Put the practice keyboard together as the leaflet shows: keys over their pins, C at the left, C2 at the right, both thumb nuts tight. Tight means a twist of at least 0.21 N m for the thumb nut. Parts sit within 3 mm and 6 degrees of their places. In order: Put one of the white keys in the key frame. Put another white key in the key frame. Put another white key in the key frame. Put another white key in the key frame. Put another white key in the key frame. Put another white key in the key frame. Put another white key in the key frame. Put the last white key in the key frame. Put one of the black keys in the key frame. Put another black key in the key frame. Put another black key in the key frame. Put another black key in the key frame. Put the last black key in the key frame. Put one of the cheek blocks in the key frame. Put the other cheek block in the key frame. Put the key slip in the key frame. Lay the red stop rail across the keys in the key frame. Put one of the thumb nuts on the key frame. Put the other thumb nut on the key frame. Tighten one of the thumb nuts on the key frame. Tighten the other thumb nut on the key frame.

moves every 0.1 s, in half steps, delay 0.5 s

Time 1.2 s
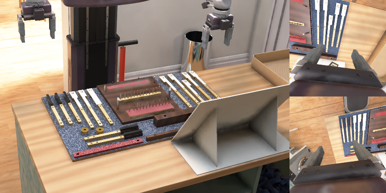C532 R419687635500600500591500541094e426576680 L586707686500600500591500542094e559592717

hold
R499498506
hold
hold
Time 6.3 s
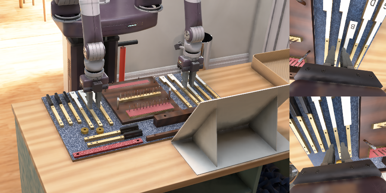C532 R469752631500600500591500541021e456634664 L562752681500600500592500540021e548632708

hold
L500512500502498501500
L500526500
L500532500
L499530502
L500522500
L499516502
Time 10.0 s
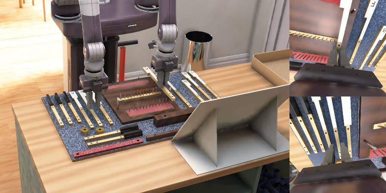C532 R469752631500600500591500541021e456634664 L534745665499600501591500541011e528629702

L502500501498498499500
L503502499
L502506501
L501508503
L501510503
L499510502
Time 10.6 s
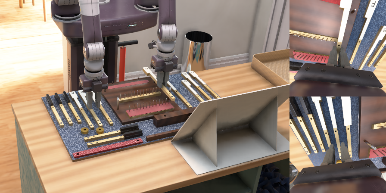C532 R469752631500600500591500541021e456634664 L534745665500600500591500542011e528629702

L499510502
L501510503
L501510503
L499510502
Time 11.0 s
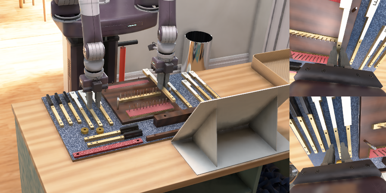C532 R469752631500600500591500541021e456634664 L535748665500600500591500542011e529631701

L499510502
L501508503
L501508503
L499510502
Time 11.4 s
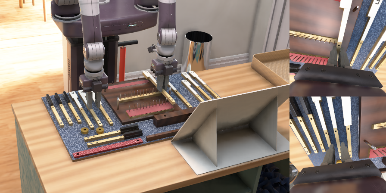C532 R469752631500600500591500541021e456634664 L535750665500600500591500542011e529633700

L499510502
hold
L499498502
L501498503
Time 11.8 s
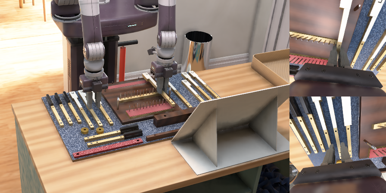C532 R469752631500600500591500541021e456634664 L535752665500600500591500542011e529634699

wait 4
L499498502500500500510
L502498501500500500507
L502498501
L499488502
L499472502
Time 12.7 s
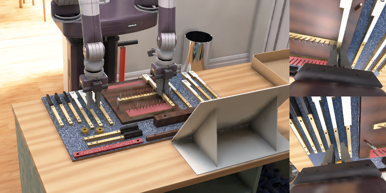C532 R469752631500600500591500541021e456634664 L535754665500600500591500542011e529635698

L503448504
L507428504
L532436513
L564460524
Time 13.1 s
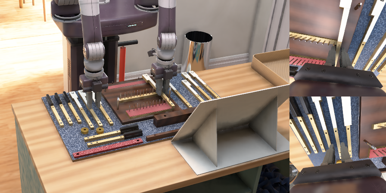C532 R469752631500600500591500541021e456634664 L535753665500600500591500542018e529635699

L586484531
L594498532500500500503
L595504534
L593504535
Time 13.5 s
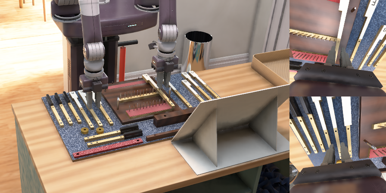C532 R469752631500600500591500541021e456634664 L536742665500600499591500542018e530626705

L591510534
L592518532
L578532529
L556546522
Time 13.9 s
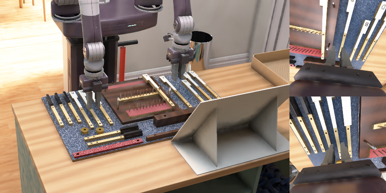C532 R469752631500600500591500541021e456634664 L555739671499600499591501542021e542625710

L532546513
L512536507
L503524504
L499514502
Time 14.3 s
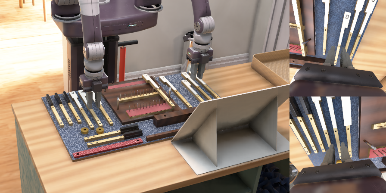C532 R469752632500600500591500541021e456634664 L574742678499600499591501542021e554629712

L499506502
hold
hold
L498512504
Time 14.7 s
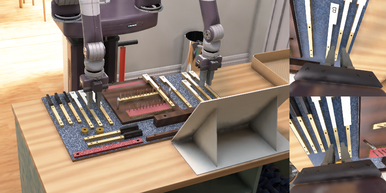C532 R469752631500600500591500541021e456634664 L580752680499600500591501542021e558635711

L498524504
L500530504501502498500
L500528504
L498524504500500500500
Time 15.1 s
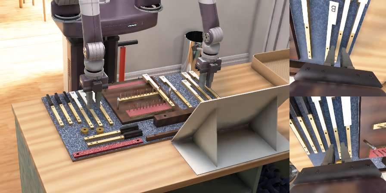C532 R469752632500600500591500541021e456634664 L580753680500600500591500542021e558636710

L499514502
L499506502
hold
hold
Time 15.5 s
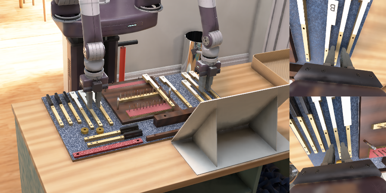C532 R469752631500600500591500541021e456634664 L580759681500600501591500541021e559641708

L497498501500500500479
hold
hold
hold
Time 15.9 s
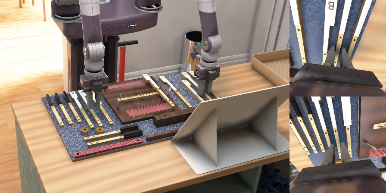C532 R469752632500600500591500541021e456634664 L580761681500600500591500541021e560643708

hold
hold
L500478500
L500454500
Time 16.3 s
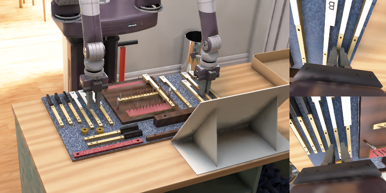C532 R469752632500600500591500541021e456634664 L580761681500600501591500541011e560643708

L497428501
L490414497
L463420484
L436440471
L417466461
L408488456
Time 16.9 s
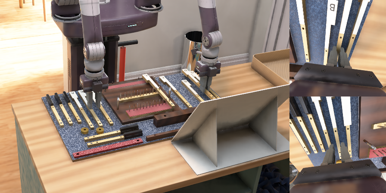C532 R469752631500600500591500541021e456634664 L580752681500600500591500541011e558636710

L404498454499500502500
L403502453
L402502455
L403500456
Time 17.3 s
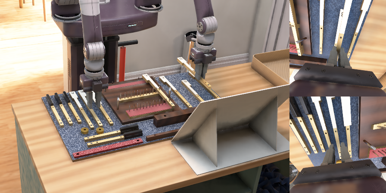C532 R469752632500600500591500541021e456634664 L566739674501600501591499541011e548626711

L407506458
L416516462497500501500
L446526477
L477532492
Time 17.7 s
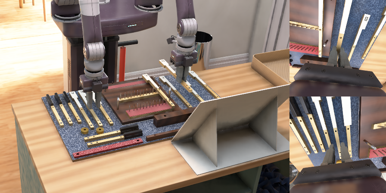C532 R469752631500600500591500541021e456634664 L545739663501600500591499542011e535627705

L494522499
L499508502
hold
hold
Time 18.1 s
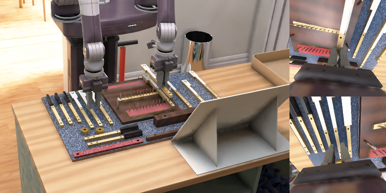C532 R469752631500600500591500541021e456634664 L531744657501600500591500542011e526631700

hold
hold
hold
L500498504
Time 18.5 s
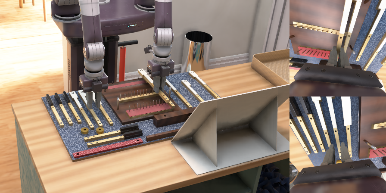C532 R469752631500600500591500541021e456634664 L531746656500600499591500542011e526633699

L499498506
L497500505
L498504504
L501508503
L501510503
L501510503
L499510502
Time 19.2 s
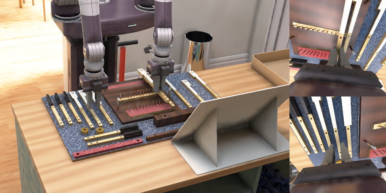C532 R469752631500600500591500541021e456634664 L530746657500600499591500542011e525633699

L499510502
L501508503
L501508503
L499510502
